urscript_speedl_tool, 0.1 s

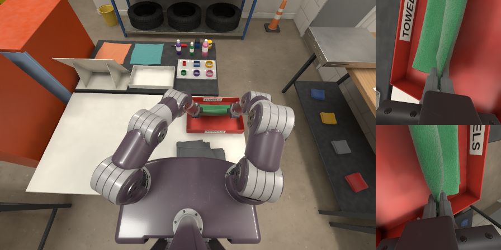R 305 892 554, 11 89 45, -1 -45 89, 9. L 69 890 555, 23 87 44, 4 45 -89, 8. Base. Head 0 63. Camera 967, 0 89 45, 100 0 0

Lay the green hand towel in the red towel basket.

speedl(in_tool([0.003, -0.048, 0.023, 0.12, 0.00, -0.02]), a=5) # right
rq_move(243) # right
speedl(in_tool([-0.007, 0.055, 0.025, -0.14, -0.03, -0.02]), a=5) # left
rq_move(242) # left
set_base([0.000, 0.000, 0.00])
set_head([0.00, 0.00])
